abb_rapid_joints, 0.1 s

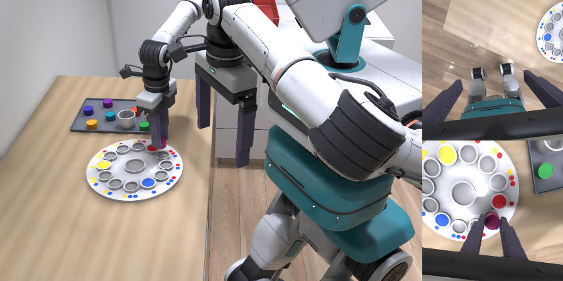R joints 31 101 -39 135 -88 79 -87, 283 -382 69, 0 0 -100, -82 -58 0, 30. L joints 121 8 -80 98 -57 99 -85, 304 -30 302, 0 0 -100, 0 -100 0, 128. Torso joints 314. Base. Camera 660 530 790, -41 -69 -59, -87 50 2
T_ROB_R: MoveAbsJ [31.3,100.7,-38.5,134.6,-88.4,79.0,-86.8], vmax, fine, tool0;
T_ROB_R: g_MoveTo 30.2;
T_ROB_L: MoveAbsJ [121.4,8.1,-79.8,97.6,-56.9,98.8,-84.9], vmax, fine, tool0;
T_ROB_L: g_MoveTo 128.0;
Set_torso [314.3];
Set_base [0.0,0.0,0.0];

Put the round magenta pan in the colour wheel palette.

T_ROB_R: MoveAbsJ [30.4,99.0,-38.9,135.2,-90.3,78.8,-84.9], vmax, fine, tool0;
T_ROB_R: g_MoveTo 0.2;
Set_base [-0.2,0.0,0.0];
